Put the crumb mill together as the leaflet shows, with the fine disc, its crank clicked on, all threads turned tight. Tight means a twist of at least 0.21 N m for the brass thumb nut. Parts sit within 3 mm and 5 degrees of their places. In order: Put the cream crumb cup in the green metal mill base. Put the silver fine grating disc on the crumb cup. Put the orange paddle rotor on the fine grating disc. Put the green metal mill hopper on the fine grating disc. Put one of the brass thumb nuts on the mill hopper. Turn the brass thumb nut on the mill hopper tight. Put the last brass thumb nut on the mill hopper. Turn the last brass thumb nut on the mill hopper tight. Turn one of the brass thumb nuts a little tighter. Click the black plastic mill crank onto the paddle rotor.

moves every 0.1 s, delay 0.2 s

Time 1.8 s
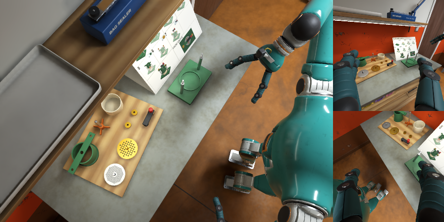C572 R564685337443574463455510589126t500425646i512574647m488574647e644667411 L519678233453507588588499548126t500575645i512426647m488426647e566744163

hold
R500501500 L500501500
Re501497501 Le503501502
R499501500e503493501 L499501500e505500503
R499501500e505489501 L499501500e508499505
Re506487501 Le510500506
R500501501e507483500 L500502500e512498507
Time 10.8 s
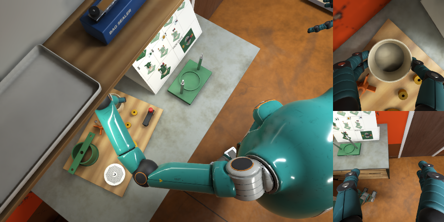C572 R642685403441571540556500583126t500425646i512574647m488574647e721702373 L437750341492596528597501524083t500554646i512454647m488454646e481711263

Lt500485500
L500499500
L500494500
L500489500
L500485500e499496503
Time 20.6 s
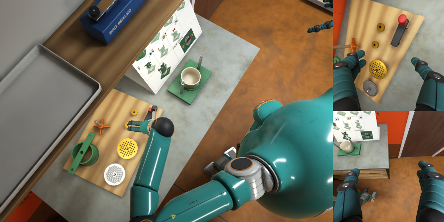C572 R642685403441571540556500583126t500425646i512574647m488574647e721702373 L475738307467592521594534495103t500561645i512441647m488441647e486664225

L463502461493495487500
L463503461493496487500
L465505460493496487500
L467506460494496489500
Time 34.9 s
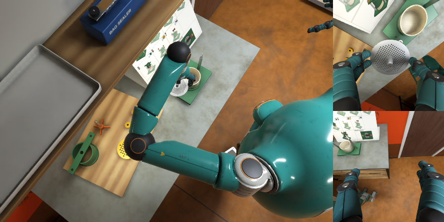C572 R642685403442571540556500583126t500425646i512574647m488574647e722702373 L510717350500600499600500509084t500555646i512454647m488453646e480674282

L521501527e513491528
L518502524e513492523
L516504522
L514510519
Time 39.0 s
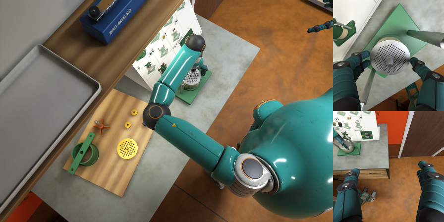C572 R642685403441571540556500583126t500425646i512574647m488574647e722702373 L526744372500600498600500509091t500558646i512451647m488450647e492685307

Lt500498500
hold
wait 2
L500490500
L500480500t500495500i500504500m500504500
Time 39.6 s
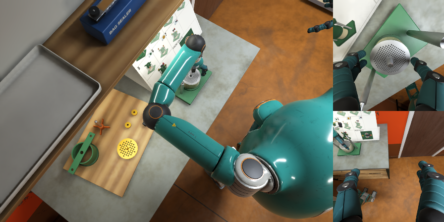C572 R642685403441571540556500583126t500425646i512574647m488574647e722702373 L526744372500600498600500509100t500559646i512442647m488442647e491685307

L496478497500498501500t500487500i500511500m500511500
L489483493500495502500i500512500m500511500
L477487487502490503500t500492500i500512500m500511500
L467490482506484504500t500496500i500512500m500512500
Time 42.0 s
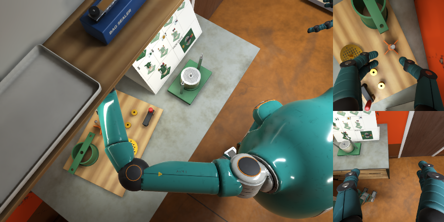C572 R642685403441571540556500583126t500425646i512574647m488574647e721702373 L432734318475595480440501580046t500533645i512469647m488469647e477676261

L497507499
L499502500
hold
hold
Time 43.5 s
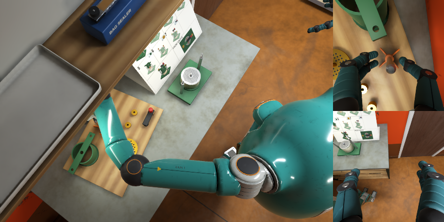C572 R642685403441571540556500583126t500425646i512574647m488574647e721702373 L426751316475594477435501576046t500533645i512469647m488469647e476683264

L500507500
hold
Lt500496500i500504500m500504500
Lt500488500i500512500m500512500
Lt500488500i500512500
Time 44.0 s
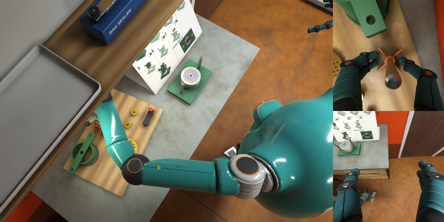C572 R642684403441571540556500583126t500425646i512574647m488574647e721702373 L426756316475594477435501576046t500533645i512469647m488469646e477686265

Lt500488500i500512500m500512500
Lt500498500i500505500m500505500
Lt500498499i500501499m500501499
Lt500495498i500503498m500504499
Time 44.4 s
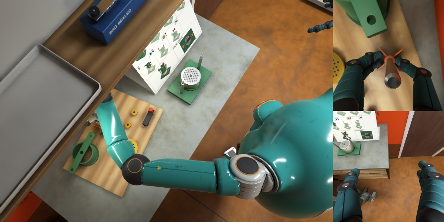C572 R642685403441571540556500583126t500425646i512574647m488574647e721702373 L427756316475594477435501576025t500521646i512480647m488478647e477686265

Lt500492497i500504498m500505498
Lt500493498
Li500505499
hold
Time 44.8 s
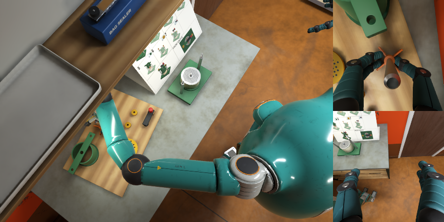C572 R642685403441571540556500583126t500425646i512574647m488574647e721702373 L426756316475594477435501576024t500520645i512480646m488478646e477686265

Lm500506499
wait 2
L500496500
L500491500
L499485500t500495498m500504499
L500484500t500496499i500504499m500503500
L500486501
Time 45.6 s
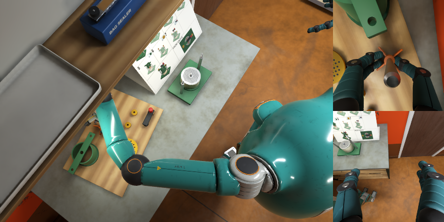C572 R642685403441571540556500583126t500425646i512574647m488574647e721702373 L426754316475594477435501576024t500520645i512480647m488478646e476686264

L500490500t500495498m500504499
L500495500t500494498m500505499
Li500505498m500505498
hold
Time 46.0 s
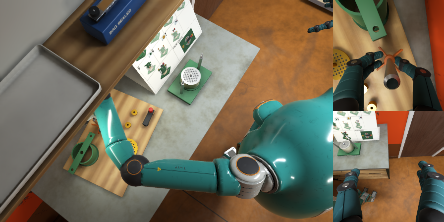C572 R642684403441571540556500583126t500425646i512574647m488574647e721702373 L426748316475594478435501576024t500521645i512481647m488478647e476683264

hold
Lt500494498
hold
hold
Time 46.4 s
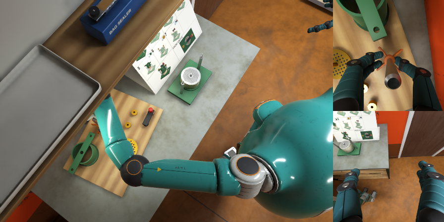C572 R642685403441571540556500583126t500425646i512574647m488574647e721702373 L426748316475594478435501576024t500521645i512481646m488478646e476683264

L505497502500501500500
L510495506
L518494511502502500500
L527494516504503500500
L534490521508505500500
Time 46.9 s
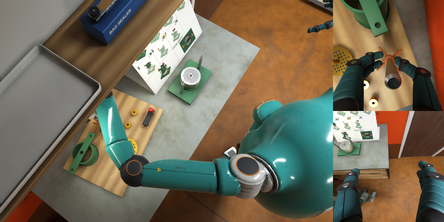C572 R642684403441571540556500583126t500425646i512574647m488574647e721702373 L429747318475594478436500576024t500521645i512481646m488478646e476683264

L538487525513506500500
L540484526517507500500
L540483527519508500500e501489481
L539482528519509501500e502489482
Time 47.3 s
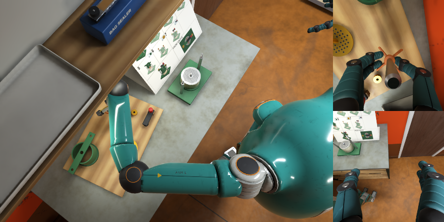C572 R642685403441571540556500583126t500425646i512574647m488574647e721702373 L444742328473596495442488580024t500521645i512481646m488478646e476680259

L539481529519509502500
L538481529516509502500
L539483530512508502500
L540483531508508503500
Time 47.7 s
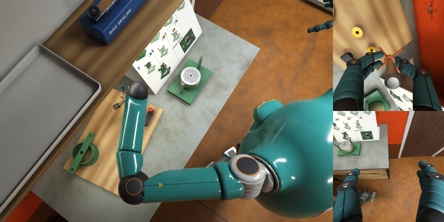C572 R642684403441571540556500583126t500425646i512574647m488574647e722702373 L462734341472593525453464581024t500521645i512481646m488478646e477676252

L540484531502507503500
L541485531496506503500
L542487531491505503500e505499559
L544490531486504502500e511496567
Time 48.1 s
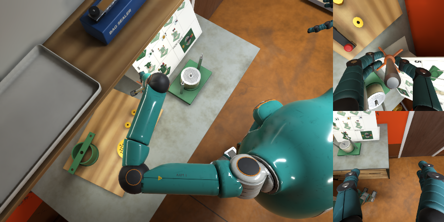C572 R642685403441571540556500583126t500425646i512574647m488574647e722702373 L479727354471589535464456582024t500521645i512481646m488478646e477678259

L546492530482504502500e519495573
L546496527481503502500e527495571
L548501524481503501500e533489566
L547505519483503501500e535480555
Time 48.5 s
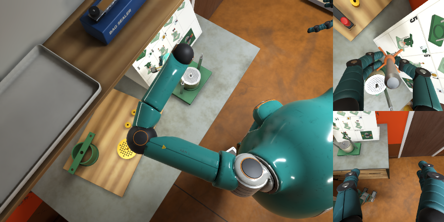C572 R642684403442571540556500583126t500425646i512574647m488574647e722702373 L498723367470594517471474592024t500521645i512481646m488478646e481677287

L545509513485502501500e534477545
L539511505490502501500e528482532
L533512499494502500500e519494520
L526511496497502500500e513496512
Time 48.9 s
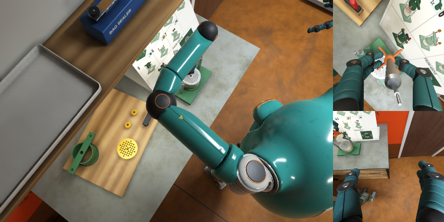C572 R642685403442571540556500583126t500425646i512574647m488574647e722702373 L517726374468595494474497597024t500521645i512481646m488478646e495669311

L519513494498501499500e508495507
L510511496
L503510499
hold
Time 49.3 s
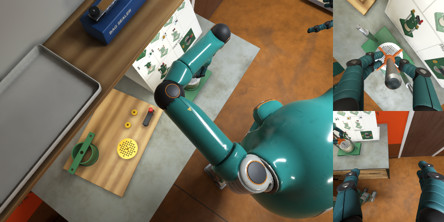C572 R642685403441571540556500583126t500425646i512574647m488574647e722702373 L527731372468594491476502597024t500521645i512481646m488478646e502667318

L500502500
hold
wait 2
L498500500500501501500
L497501500
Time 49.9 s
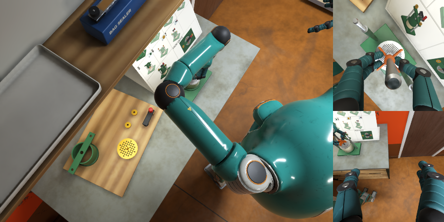C572 R642685403441571540556500583126t500425646i512574647m488574647e721702373 L528733372468594491476502597024t500521645i512481646m488478646e502668318

L498501500501500501500
L499502500
L500505500500500500500
L500508500
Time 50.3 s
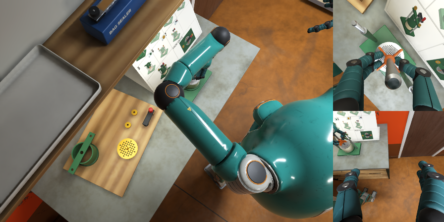C572 R642685403441571540556500583126t500425646i512574647m488574647e721702373 L527734372467594492477500597024t500521645i512481646m488478646e501668318

L500509500
L500509500
L500509500
L500509500
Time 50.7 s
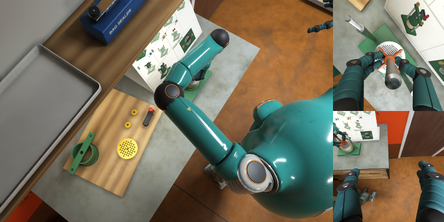C572 R642685403441571540556500583126t500425646i512574647m488574647e721702373 L527737372467594492477501597024t500521645i512481646m488478646e501669318

L500506500
hold
hold
hold
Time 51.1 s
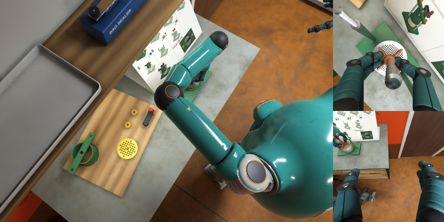C572 R642685403441571540556500583126t500425646i512574647m488574647e721702373 L527740372467594491477501597024t500521645i512481646m488479646e501671318

hold
Lt500497499i500502500m500502500
Lt500501500i500501500m500501500
Lt500501500i500498500m500498500
Lt500502500i500497500m500497500
Lt500503500i500496500m500495500
Lt500509500i500491500m500490501
Li500491500m500487501
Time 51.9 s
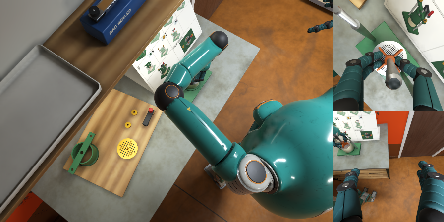C572 R642685403441571540556500583126t500425646i512574647m488574647e721702373 L527740372467594491477501597027t500523645i512479646m488478645e501671318

Lt500506500m500487501
Lm500488501
Lm500491501
hold
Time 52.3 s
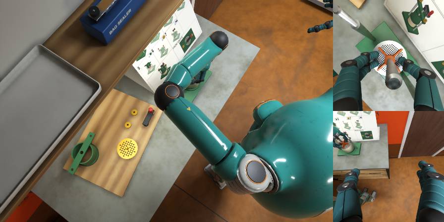C572 R642685403441571540556500583126t500425646i512574647m488574647e721702373 L527740372467594491477501597044t500531646i512470647m488469646e501671318

Lm500495501
hold
Lm500497502
hold
L500496500m500498502
L500486499m500499501
L500471500t500510500i500491500m500493499
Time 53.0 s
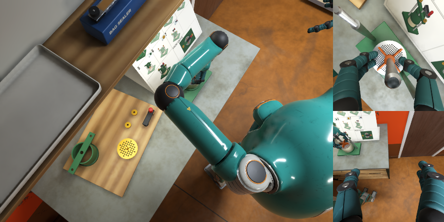C572 R642685403441571540556500583126t500425646i512574647m488574647e721702373 L527740372467594491477501597048t500532646i512469647m488464647e502671318

L500460500t500518500i500482500m500486499
L499460499t500525500i500475500m500479499
L497468497500501500500t500523500i500477500m500480500e500478494
L491478492500503500500m500489499e496477488
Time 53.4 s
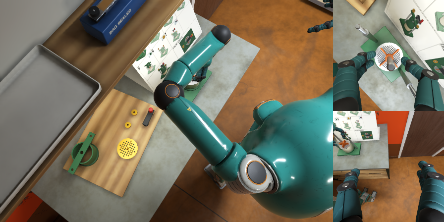C572 R642684403441571540556500583126t500425646i512574647m488574647e721702373 L527729372467594492477501597065t500540646i512461647m488456647e501665317

L482485484500506499500e486481477
L471490476500509499500e477487466
L463494469500512500500
L459496466501515501500
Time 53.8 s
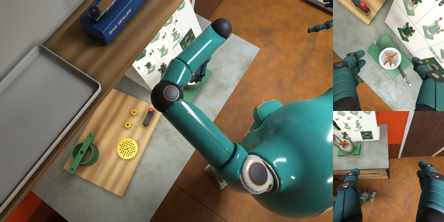C572 R642684403441571540556500583126t500425646i512574647m488574647e721702373 L523718368467594494482500598107t500563646i512439647m488439647e499656311

L458499465502516502500
L459502466502517503500
L459504467501518504500
L458506466501519504500
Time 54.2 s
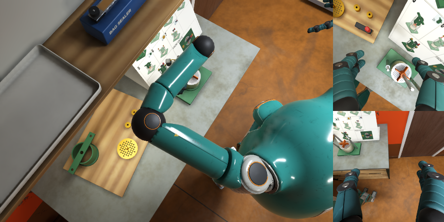C572 R642685403441571540556500583126t500425646i512574647m488574647e721702373 L506716354466594502503499600108t500563646i512439647m488438646e486655289

L457508466501520504500
L458510467500521504500
L457511467500521504500
L457511468499521504500
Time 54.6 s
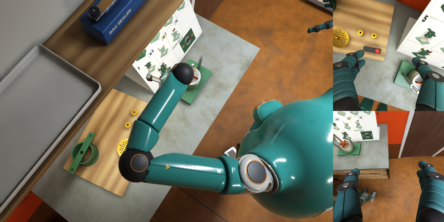C572 R642685403441571540556500583126t500425646i512574647m488574647e722702373 L488719340463592515531497595108t500563646i512439647m488438646e480657263

L458511469499521503500
L457512469498521502500
L456511469498521501500
L456510469498521500500
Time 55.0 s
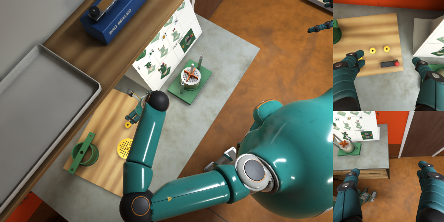C572 R642685403441571540556500583126t500425646i512574647m488574647e722702373 L470724326466590525559500580108t500563646i512439647m488438646e483659238

L456510469498521499500
L456509470497521499500
L455508469498520499500
L455506470499520498500
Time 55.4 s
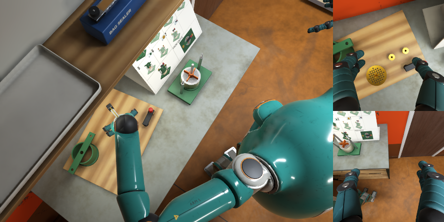C572 R642684403441571540556500583126t500425646i512574647m488574647e722702373 L451728313475591532581501559108t500563646i512438647m488438646e488659224

L455505469499519498500
L456504470499518499500
L456503470500516500500
L460502472501514501500
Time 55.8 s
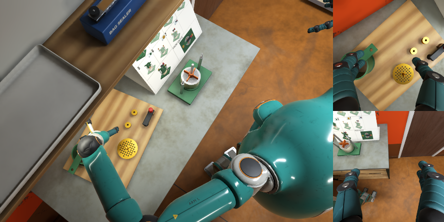C572 R642685403441571540556500583126t500425646i512574647m488574647e722702373 L432731299488592536594500533108t500563646i512438647m488438646e488660224

L466501476501511502500e491508519
L476503483501507502500
L486506490501504501500
L494509494
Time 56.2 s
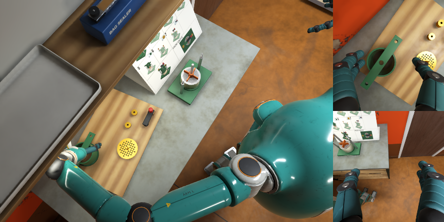C572 R642685403441571540556500583126t500425646i512574647m488574647e721702373 L415732287495592539599500513108t500563646i512438647m488438646e483664232

hold
L499501500
hold
hold
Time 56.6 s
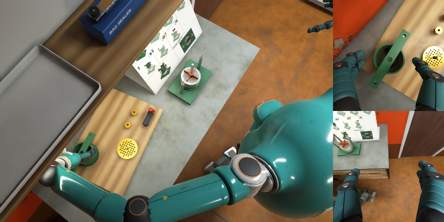C572 R642685403441571540556500583126t500425646i512574647m488574647e721702373 L411735284496592540600500509108t500563646i512438647m488438646e482666235

hold
L501507500500499501500
L503515500
L502520500
L500521500
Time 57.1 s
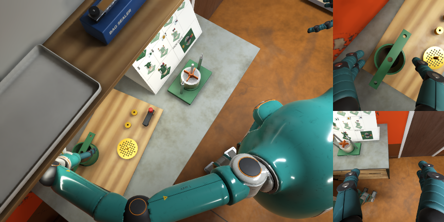C572 R642685403441571540556500583126t500425646i512574647m488574647e721702373 L411736284495592540599501510108t500563646i512438647m488438646e482666235

L500519500
L500514500
L500507500
L500502500
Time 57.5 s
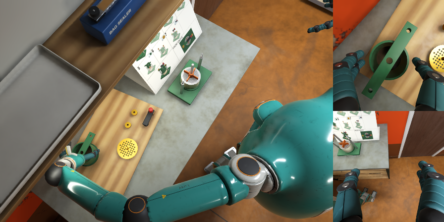C572 R642685403441571540556500583126t500425646i512574647m488574647e721702373 L412744284495592540599501510108t500563646i512438647m488438646e481669235

L500500500
Lt500495500i500503500m500505500
Lt500487500i500511500m500513500
Li500511500
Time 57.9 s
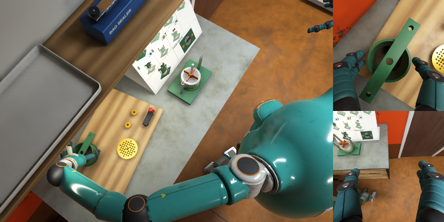C572 R642685403441571540556500583126t500425646i512574647m488574647e721702373 L412746284495592540599501510107t500563646i512439647m488438646e481670235

Li500511499m500513500
Lt500504500i500510500m500506500
Lt500508500i500505500m500500501
Lt500501500i500501500m500502500
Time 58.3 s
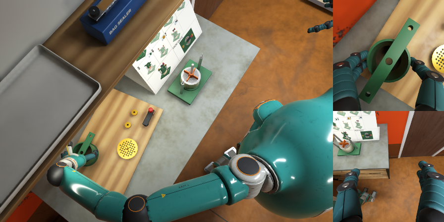C572 R642685403441571540556500583126t500425646i512574647m488574647e721702373 L412746284495592540599501510085t500553646i512451646m488451646e481670235

Lt500493500i500504500m500506500
Lt500486501i500509500m500511500
Lt500488501
Lt500485499i500513499m500514499
